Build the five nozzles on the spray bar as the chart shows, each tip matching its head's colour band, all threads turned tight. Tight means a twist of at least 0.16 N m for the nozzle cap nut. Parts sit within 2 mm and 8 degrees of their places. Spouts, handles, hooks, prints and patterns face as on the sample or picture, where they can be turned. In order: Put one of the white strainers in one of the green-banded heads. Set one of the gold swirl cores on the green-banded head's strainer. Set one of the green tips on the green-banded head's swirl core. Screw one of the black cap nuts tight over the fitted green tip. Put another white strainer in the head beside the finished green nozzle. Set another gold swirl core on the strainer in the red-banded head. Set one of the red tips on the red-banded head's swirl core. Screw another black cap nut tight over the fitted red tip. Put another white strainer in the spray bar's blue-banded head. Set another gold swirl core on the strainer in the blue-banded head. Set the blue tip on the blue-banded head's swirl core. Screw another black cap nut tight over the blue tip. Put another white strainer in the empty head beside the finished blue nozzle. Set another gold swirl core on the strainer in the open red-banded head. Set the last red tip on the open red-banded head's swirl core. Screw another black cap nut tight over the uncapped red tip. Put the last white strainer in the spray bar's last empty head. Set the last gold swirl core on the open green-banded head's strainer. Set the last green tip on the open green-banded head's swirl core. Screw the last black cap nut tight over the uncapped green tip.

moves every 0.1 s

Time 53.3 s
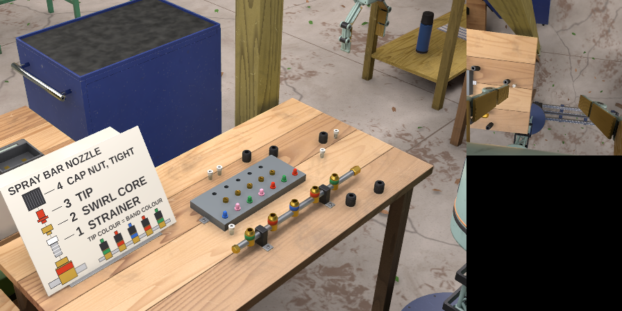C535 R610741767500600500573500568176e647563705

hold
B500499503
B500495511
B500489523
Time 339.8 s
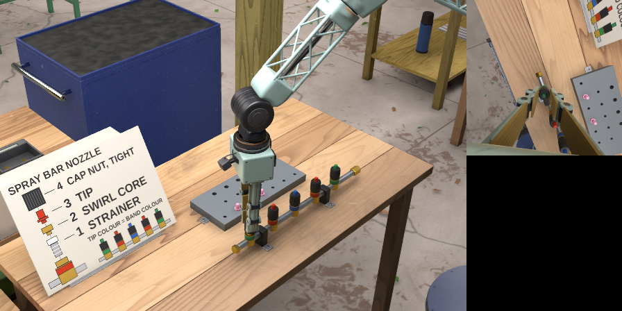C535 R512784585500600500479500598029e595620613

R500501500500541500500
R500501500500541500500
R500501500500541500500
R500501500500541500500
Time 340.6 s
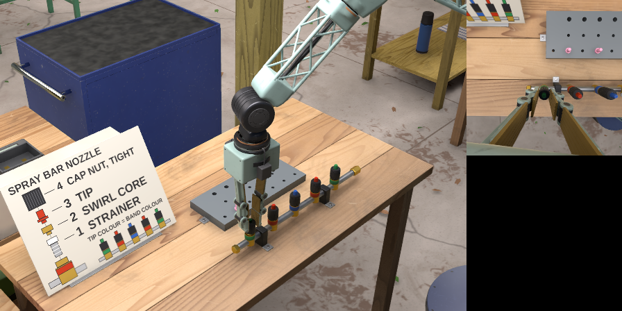C535 R512784585500600500585500553029e595620613

R500501500500541500500
R500501500500540500500
R500501500500540500500
R500501500500541500500
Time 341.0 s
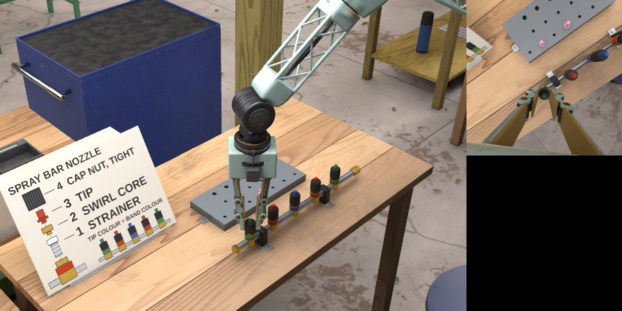C535 R512784585500600500600500495029e595620613

R500501500500541500500
R500501500500540500500
R500501500500540500500
R500501500499541500500
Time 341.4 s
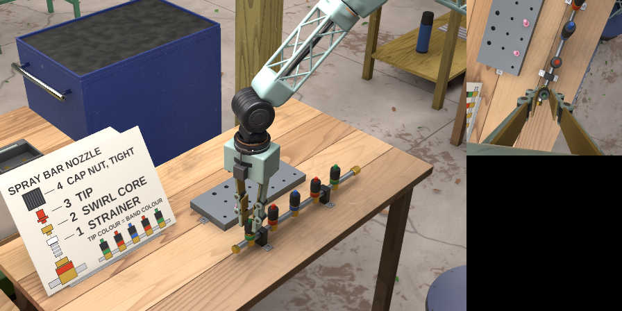C535 R512784585500600500579500439029e595620613

R500501500500538500500
R500501500500533500500
R500501500500521500500
hold
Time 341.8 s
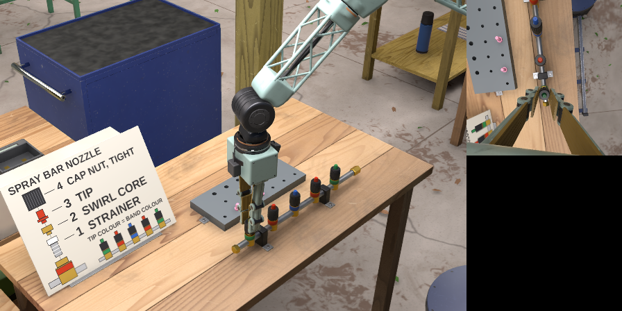C535 R512784585500600500549500413029e595620613

R500501500500501500500
hold
R500501500500500500510
hold
hold
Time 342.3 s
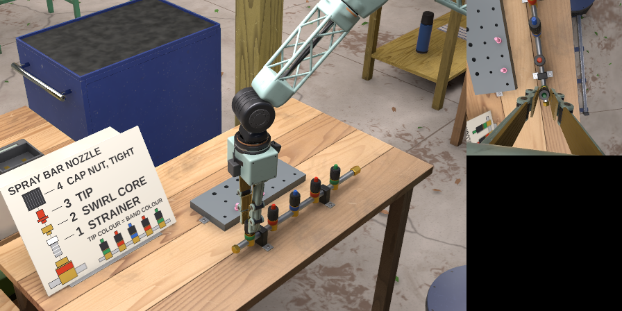C535 R512784585500600500548500412035e595620613

hold
R500500500500498500500
R500500500500487500500
R499500500500472500500
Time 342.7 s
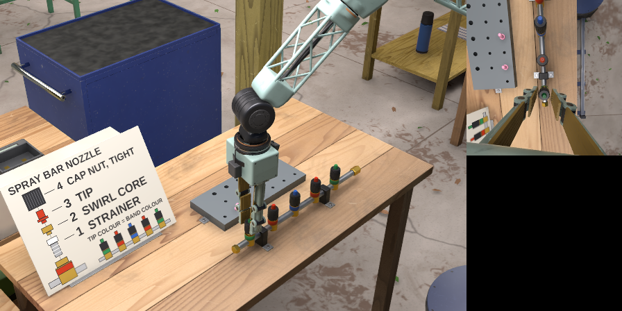C535 R512785585500600500560500420039e595620613

R500499500500463500500
R500499500500460500500
R500500500500459500500
R500501500500459500500
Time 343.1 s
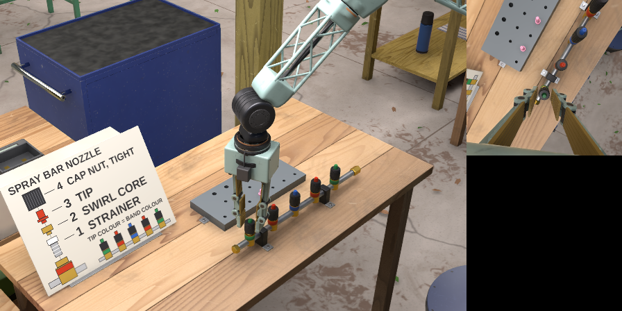C535 R512785585500600500595500468039e595620613

R500500500500460500500
R500499500500460500500
R500500500500460500500
R500501500500460499500
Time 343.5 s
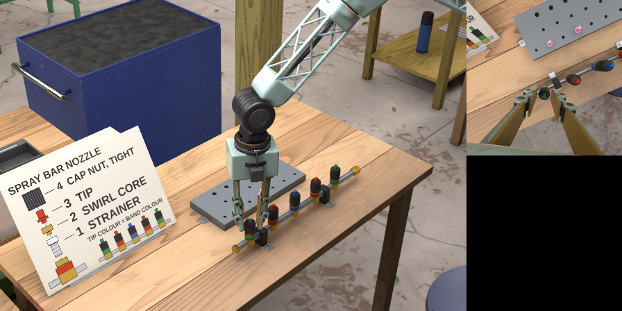C535 R512785585500600500596500527039e595620613

R500500500500460499500
R500500500500460500500
R500500500500460500500
R500500500500460500500
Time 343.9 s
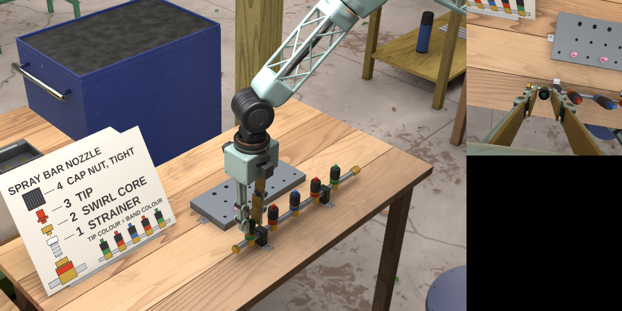C535 R512785585500600500564500577039e595621613

R500500500500460500500
R500500500500460500500
R500500500500459500500
R500500500500460500500
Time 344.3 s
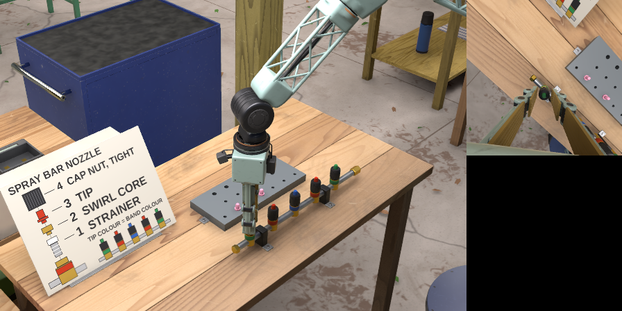C535 R512785585500600500508500600039e595621613

R500500500500460500500
R500500500500460500500
R500500500500460500500
R500499500500460500500
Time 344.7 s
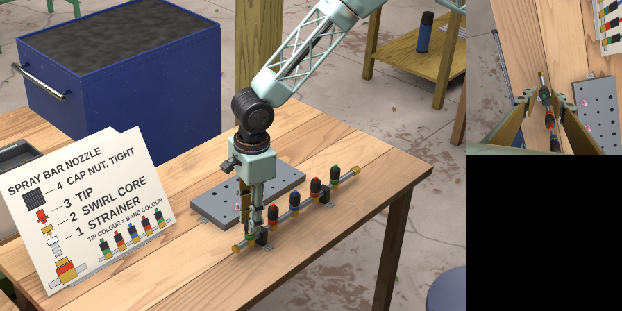C535 R512784585500600500451500587039e595621613

R500500500500460500500
R500501500500459500500
R500500500500459500500
R500500500500460500500
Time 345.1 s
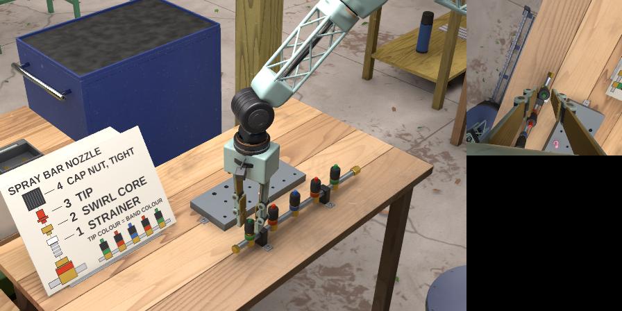C535 R512785585500600500410500543039e595621613

R500500500500460500500
R500500500500460500500
R500500500500460500500
R500500500500461500500
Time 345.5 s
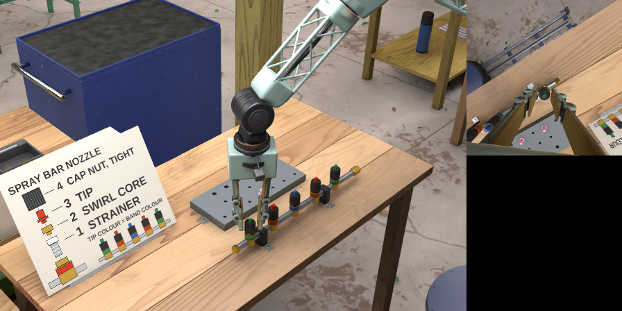C535 R512785585500600500401500484039e595621613

R500500500500464500500
R500500500500470500500
R500500500500484500500
R500500500500495500500
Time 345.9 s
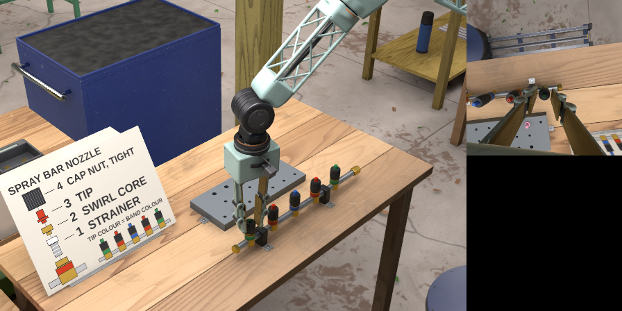C535 R512785585500600500413500451039e595621613

hold
R500500500500501500481
hold
hold
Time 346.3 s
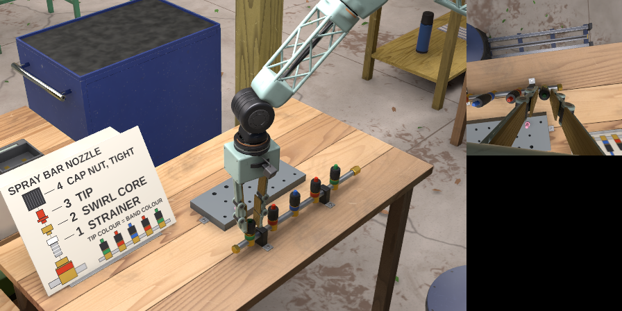C535 R512785585500600500413500452029e595621613

hold
hold
hold
R500500500500505500500
R500500500500519500500
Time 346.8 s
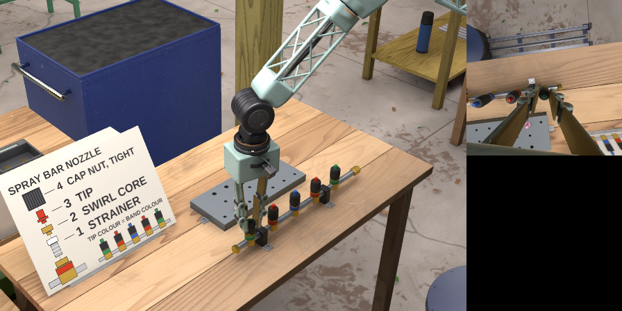C535 R512785585500600500411500454029e595621613

R500500500500532500500
R500500500500538500500
R500500500500540500500
R500500500500540500500
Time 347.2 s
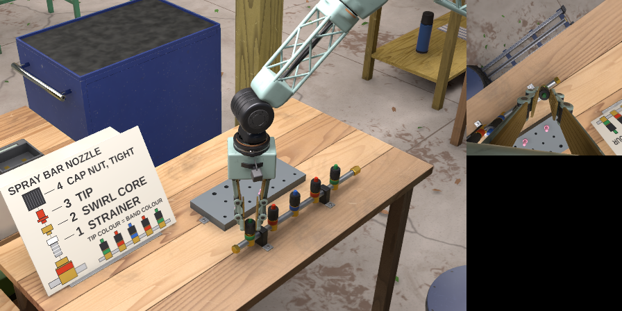C535 R512785585500600500400500505029e595621613

R500500500500541500500
R500500500500541500500
R500500500500540500500
R500500500500540500500
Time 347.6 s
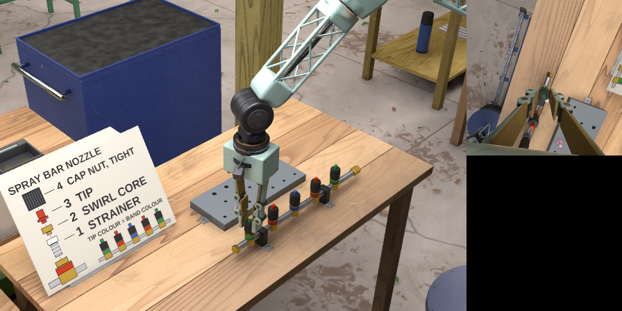C535 R512785585500600500421500561029e594621613

R500500500500540500500
R500500500500540500500
R500500500500540500500
R500500500500540500500
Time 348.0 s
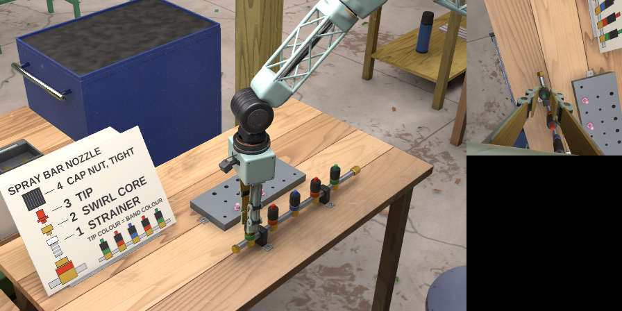C535 R512785585500600500470500595029e595621613

R500500500500541500500
R500500500500541500500
R500500500500540500500
R500500500500540500500
